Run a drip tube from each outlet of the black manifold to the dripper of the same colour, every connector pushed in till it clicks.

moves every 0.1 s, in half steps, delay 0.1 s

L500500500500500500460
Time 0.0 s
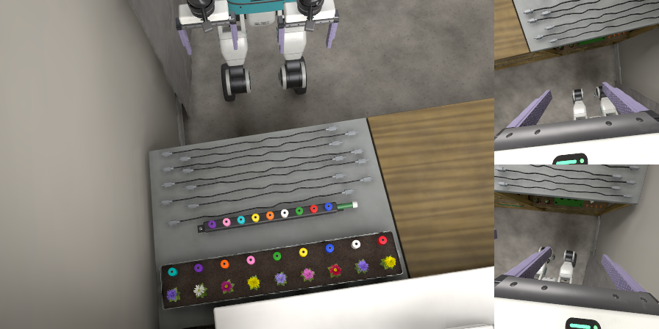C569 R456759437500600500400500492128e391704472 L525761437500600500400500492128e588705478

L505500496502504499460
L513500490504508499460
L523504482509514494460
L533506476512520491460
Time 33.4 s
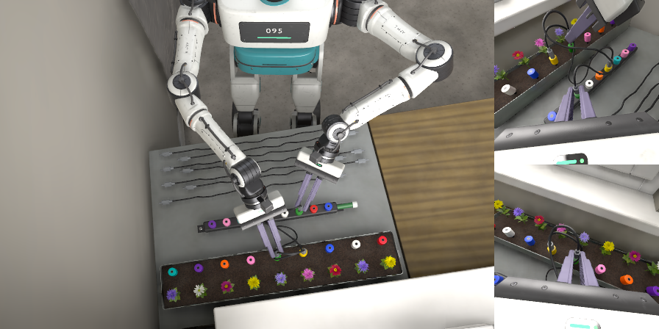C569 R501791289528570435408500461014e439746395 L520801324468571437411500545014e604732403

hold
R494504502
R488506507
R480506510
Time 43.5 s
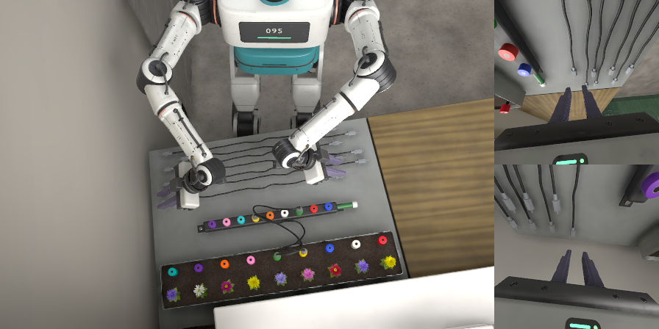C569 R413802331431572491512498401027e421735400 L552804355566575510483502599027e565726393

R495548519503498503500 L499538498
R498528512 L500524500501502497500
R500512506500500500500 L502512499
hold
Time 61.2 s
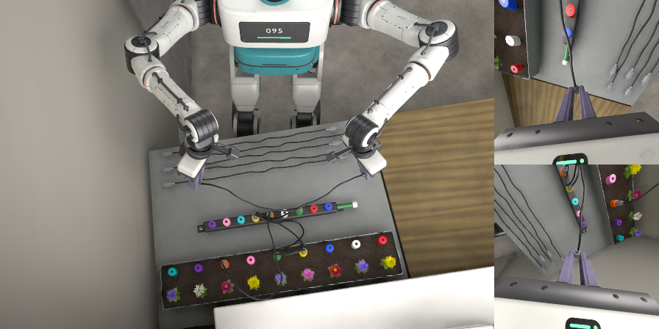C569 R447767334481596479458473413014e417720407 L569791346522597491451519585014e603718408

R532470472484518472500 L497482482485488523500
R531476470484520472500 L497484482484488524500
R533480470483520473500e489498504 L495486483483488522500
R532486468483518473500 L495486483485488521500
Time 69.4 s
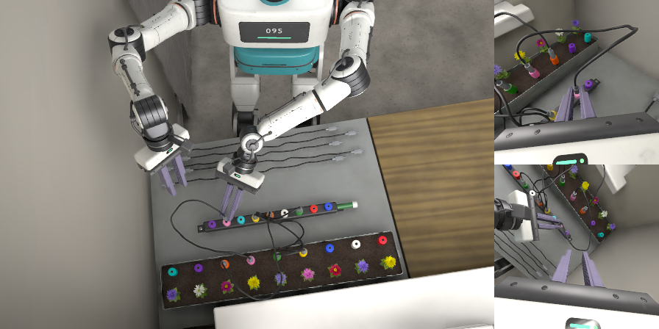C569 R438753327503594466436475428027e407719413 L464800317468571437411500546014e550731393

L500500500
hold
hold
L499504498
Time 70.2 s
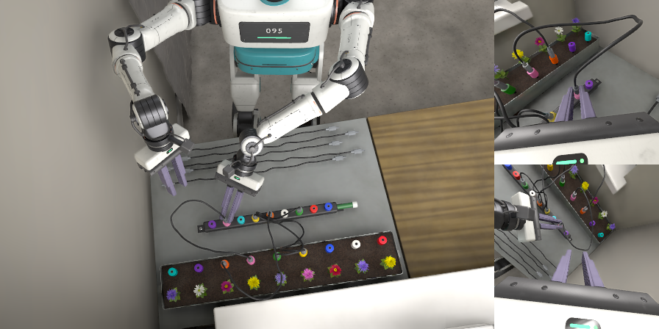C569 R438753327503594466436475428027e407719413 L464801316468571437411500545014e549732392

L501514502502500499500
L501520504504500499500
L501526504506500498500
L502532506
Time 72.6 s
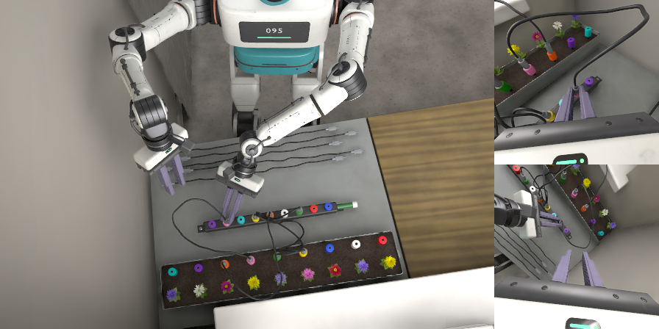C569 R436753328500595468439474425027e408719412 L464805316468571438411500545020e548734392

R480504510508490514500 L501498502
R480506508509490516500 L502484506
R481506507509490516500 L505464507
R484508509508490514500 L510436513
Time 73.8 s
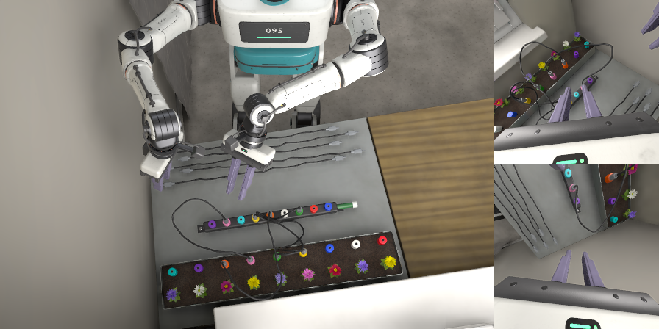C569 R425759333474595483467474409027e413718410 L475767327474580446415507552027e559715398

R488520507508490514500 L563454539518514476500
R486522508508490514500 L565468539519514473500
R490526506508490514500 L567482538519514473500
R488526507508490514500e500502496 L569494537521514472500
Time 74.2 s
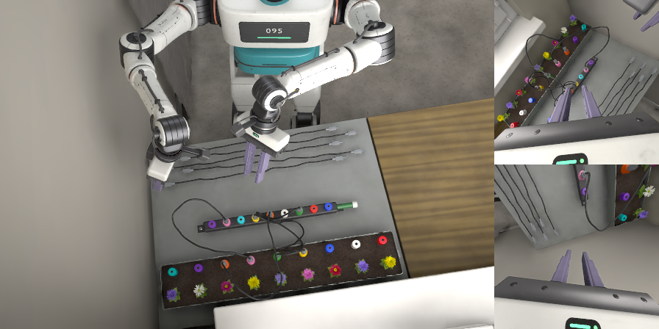C569 R422763334465592486477477405027e413720409 L488757336484590460423514562027e562709402

R488528507509490516500e501502497 L571502536521514472500
R490530508508490514500 L568512535519514473500
R490532508508490514500 L568520535519514473500
R488534509508490514500 L569526533519514471500e509500501
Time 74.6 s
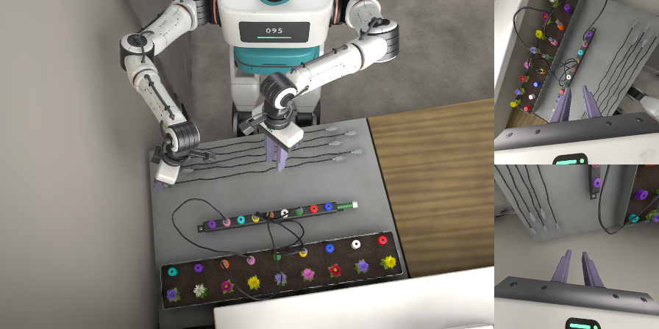C569 R420769336455589488487481403027e413721408 L503757344499597475434518573027e565708402

R490536508510490513500 L567532533519514471500e508502499
R491538510508490514500 L565536534519514473500e511506496
R492540512508490514500 L565542532521514472500
R492540512508492514500 L566546530519514473500
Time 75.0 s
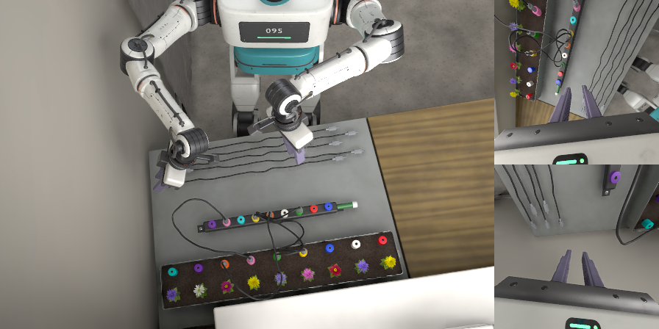C569 R417777338447584490496486401027e412724407 L518763352517598488447520582027e568709402

R492542512508492514500 L562550531519514473500
R493546514507492512500 L562554531520514475500e508504499
R493548514507492512500 L561556528518514476500e504498500
R493546516506492510500 L558560526518514476500e504510494
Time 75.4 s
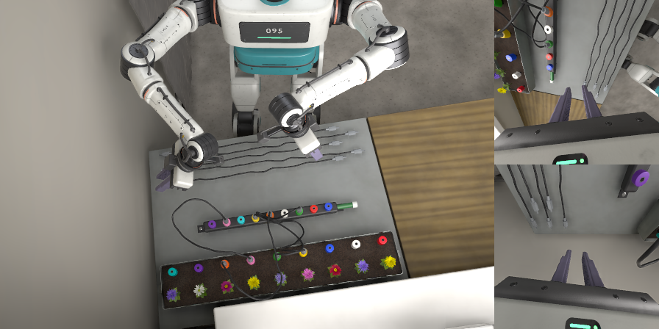C569 R416787341439579491504491400027e411727406 L532774358535594499460516590027e570711400

R496548517506492510500 L556566527517514474500
R493550516506492510500 L553568526517514474500
R494550517506494509500e500514496 L551570525518512476500
R494548517505496507500 L548574522519512477500
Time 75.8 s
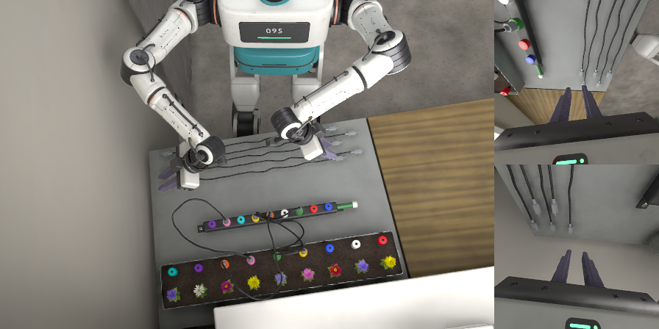C569 R414797344433573490511497401027e410732405 L544788364553585506472510596027e571715398

R497546519505496507500 L540576520517512478500
R497544519 L529572514513512480500e477538481
R497536514 L519562510509510486500e476534484
R499524509 L511544506505504491500e487526490
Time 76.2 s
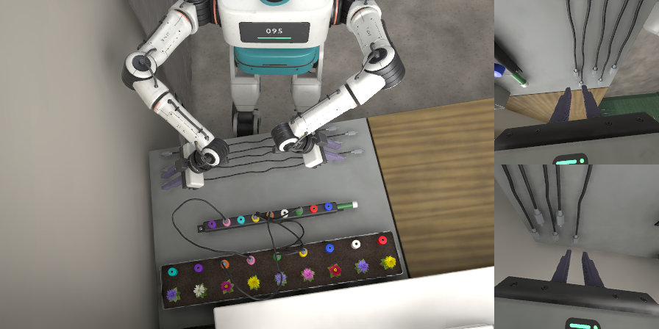C569 R413807348430570491513500401027e410735404 L553804368567573511482502598027e568724394

R500516506 L505528502e496516495
L500514500
hold
hold
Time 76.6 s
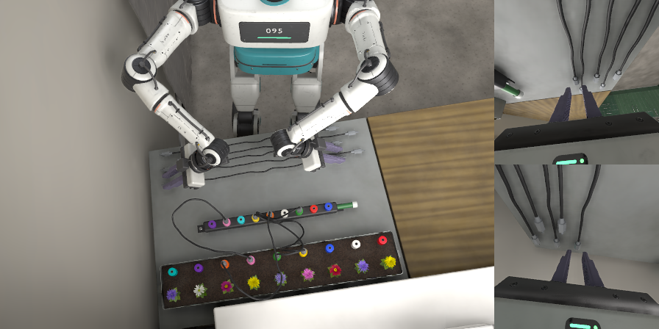C569 R413811349430571490513500401027e410737404 L554811369570570511484500599027e566729392

hold
R500502500500498500493 L500504500501502502493
R500504500 L498510501
R501508502 L498516501
R501510502 L498520501
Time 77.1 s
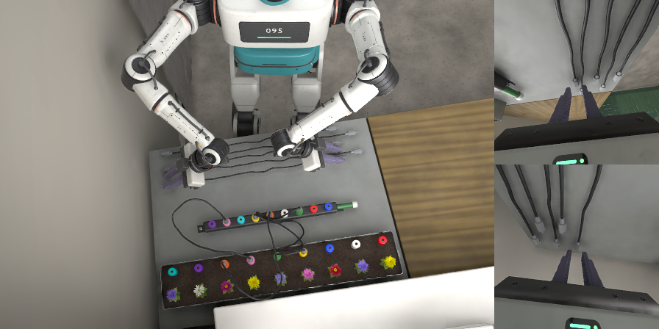C569 R413811349430571490514500401020e409737404 L554812369570571511485500599027e567729392

R500512500 L500516500
R500512500 L502508499
R500510500 L501504493
R500510500 L502502488
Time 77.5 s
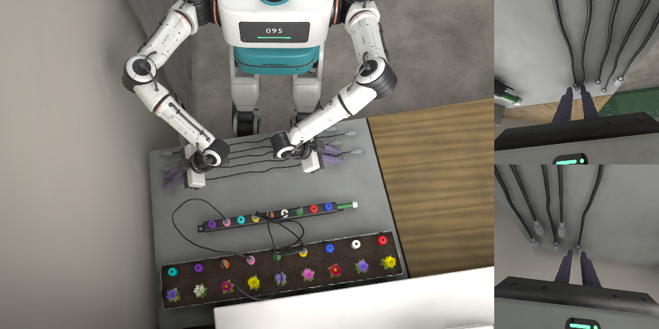C569 R413814350430571490514500401020e409738404 L554815369570571511485500599020e566731391

R500510500 L501502487
R500510500 L502502488
R500510500 L501504493
R500510500 L501508497
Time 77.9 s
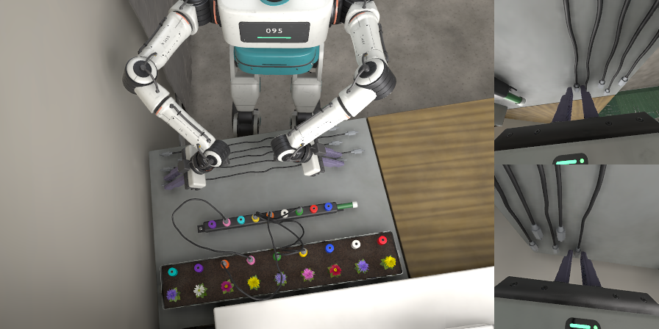C569 R413816350430571490514500401020e410739404 L555816367570571511485500599020e566732391

R500508500 L500510500
L500508500
R500504500
hold
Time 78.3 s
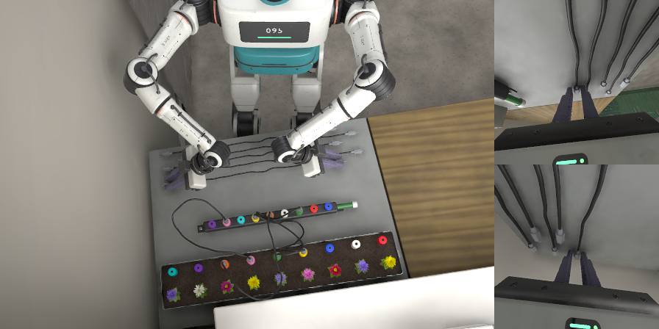C569 R413817350430570490514500401020e410740403 L555817367570571511485500599020e565733391

hold
R500504500500500500480 L500504500500500500480
hold
hold
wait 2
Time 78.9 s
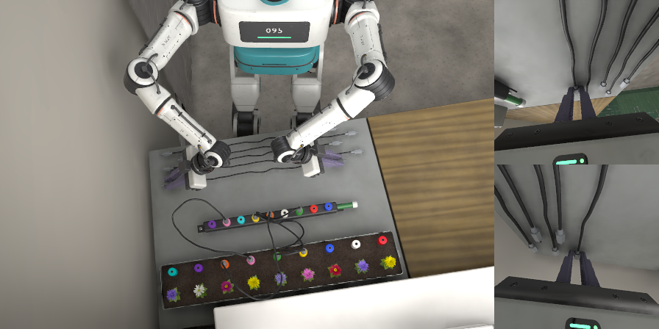C569 R413817350429570490514500401015e410740403 L555817367570571511485500599014e565733391

hold
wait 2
R501486493500500496500 L501494487499500503500
R504466488499502492500 L502482473496498506500
R510436481496506489500 L507462458492494512500
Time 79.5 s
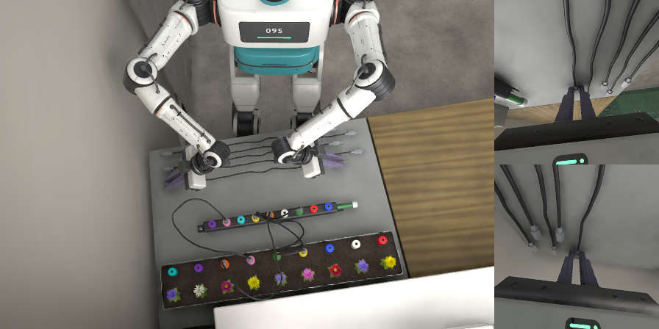C569 R413815349431572490514500401014e410740404 L555816365569571511485500599014e565733391

R516414476494508485500 L509448447489492515500e526468511
R523404478493510481500e503454512 L510444444486490519500e529466512
R528406478491510478500e504456511 L510446444484488519500e531470513
R537410479490512476500e510462509 L510446449485488521500e533474513
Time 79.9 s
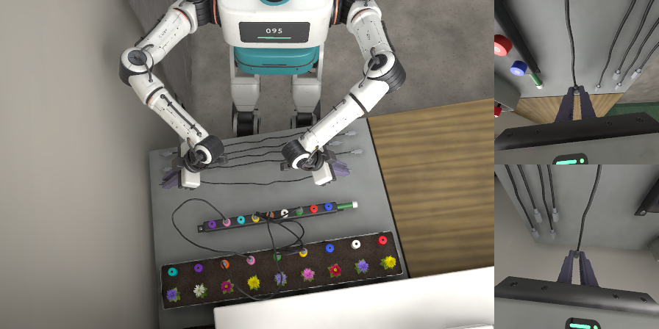C569 R417797344440579491507494400014e409732406 L557805354559580508477507597014e571727393

R542414481491514473500e513466506 L509450451485488521500e535478516
R547420483491514473500 L510454455483488522500e534478515
R551424486489514472500 L509456458483488522500
R554430489489514472500 L508456460482488524500
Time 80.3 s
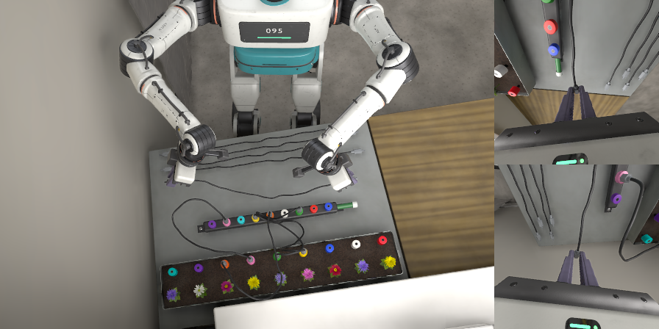C569 R427779340456589490495487401014e412724407 L559795343545589503466514593014e578722396

R556436489488514470500 L509458462482486524500
R558444490489514468500 L507462465484486524500
R561448491489516468500 L506466467483488522500
R563454490489516468500 L506468467481488523500
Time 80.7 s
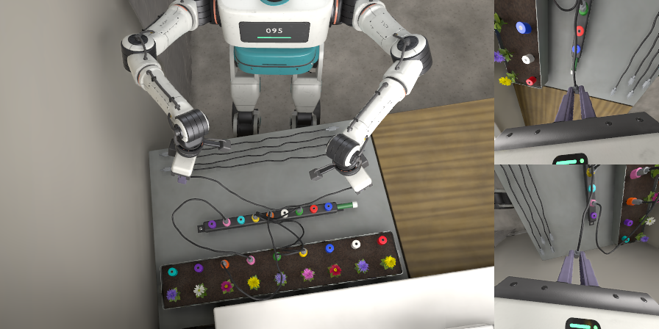C569 R439765338476596486480482404014e415720408 L560786335528596495454518587014e586720399

R565460491487516468500e506486504 L507470469484486524500
R566468493487516468500e499490507 L507472469484486524500
R566474493489516468500e494496507 L505474470482488524500
R567480495489514468500 L504476473482488524500
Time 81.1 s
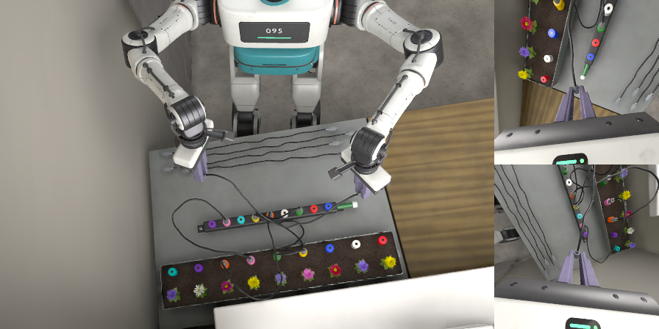C569 R454757336497598480464480409014e416717409 L562779329512598484443520580014e593719402

R569486494489514468500 L504480473484486524500
R570496492489516468500 L504482473484486524500e533502517
R572504491489516468500 L504486473484488524500e533504519
R574514492487514467500 L504488473482488524500
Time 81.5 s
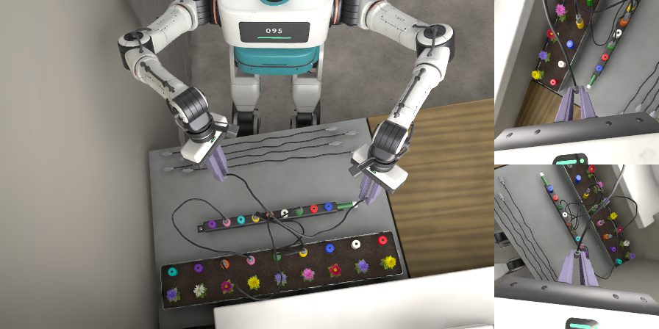C569 R469754335518594471449483416014e414719409 L563775322496596472432518571014e601720406

R572524491487514467500 L504490473482486524500
R572534486489514468500 L502494471484486524500
R571546484490514470500e483532494 L499498470484488524500
R569560483491514471500 L499504470481488523500
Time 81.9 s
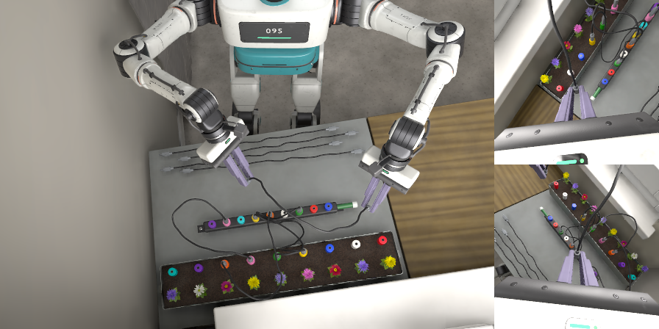C569 R485760332535585460437490423014e409725408 L563773316483590459422513561014e609723410

R564572483491512473500 L498510468481486523500
R559582481491510478500 L495518465484486524500
R552586479493508481500 L493526460484488524500
R546588480495506487500e511544485 L489538457484488524500
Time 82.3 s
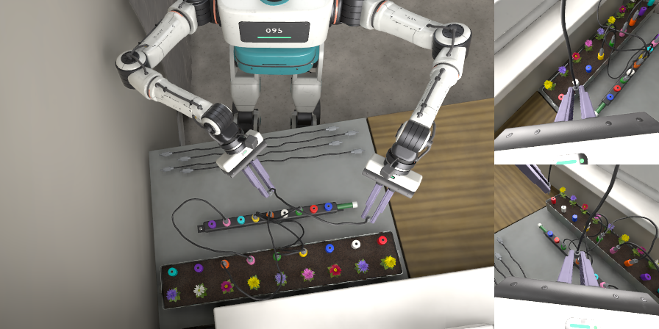C569 R498776328545574451429497430014e407735406 L563776309473579446415507552014e615728412

R539590478497504493500e519538484 L487548456485488521500
R530582477499502496500 L486552458490492513500
R520568481 L483546464
R513548488 L488534475
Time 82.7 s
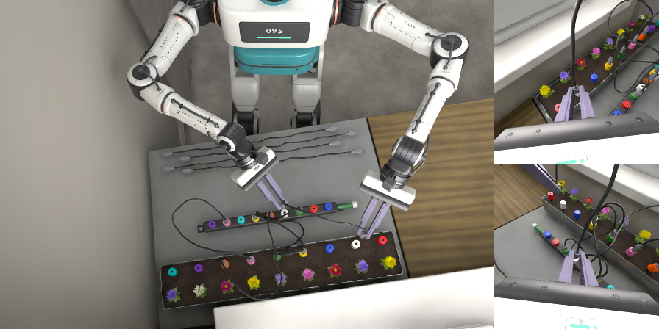C569 R506795324548571449427500432014e411744402 L560786300468571437411500545014e616735410

R508528493 L492520486
R503512497 L498508494
R500504500
hold
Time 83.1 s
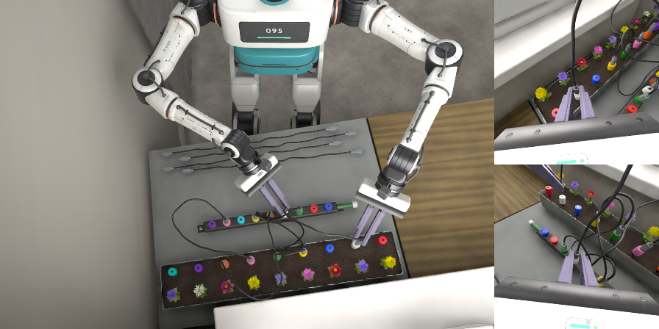C569 R508800322548571449427500432014e414748401 L558790297468570437411500545014e613738407

hold
hold
hold
R499500498 L498506501e497494499
R499502498 L498510501
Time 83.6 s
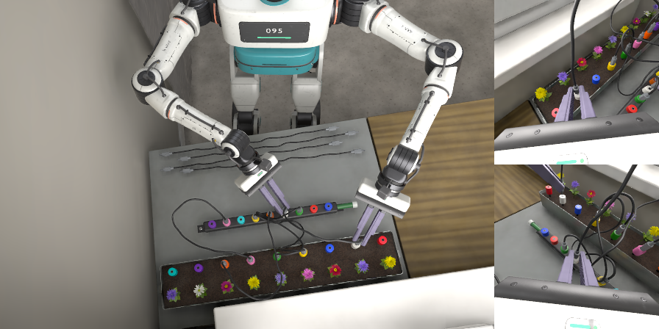C569 R508801323548571449427500432014e414748401 L558790297468571437411500545014e613738407

R501508497 L497512499
R500512500 L500514500502500499500
R498514501 L502514499
R498516501503500501500 L503520501504500499500
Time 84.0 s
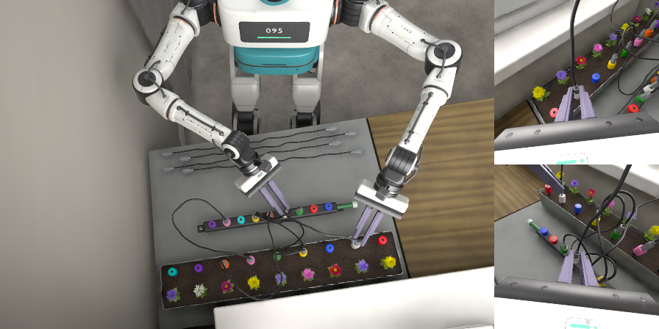C569 R508802322548571449427500432014e414749400 L558792297468571437411500545014e612737407

R496522500505500502500 L504528500
R496530500 L505536502507500497500
R494540500506502504500 L506546504509500496500
R491550499509502507500 L506554504511500496500
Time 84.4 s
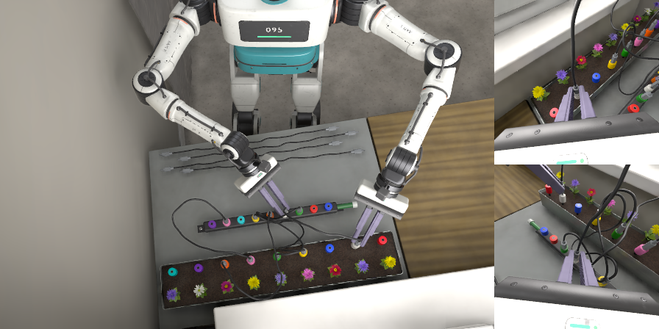C569 R508802322549570448427501431014e414750401 L558793297468570437411500546014e612739406

R489556500512502508500 L508566503513500495500
R487566501e511508496 L509578505517500493500
R487572501513502510500e511510496 L510584504
R485576500515500511500 L510588504519500493500
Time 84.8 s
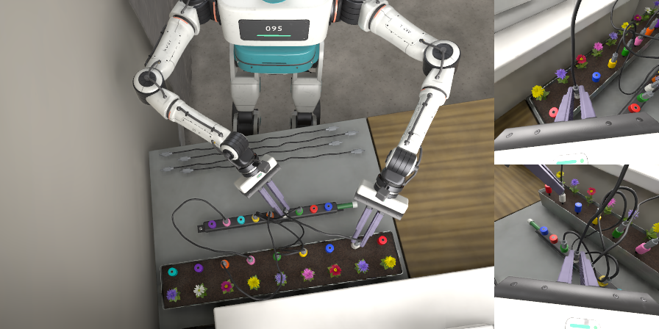C569 R508803322550569448427501432014e414751400 L558794297468570437411500546014e612740406

R487574499
R487566499 L509580505
R491550499511502511500 L509562505515500494500
R493534499508502510500 L506540504511500496500e495492498
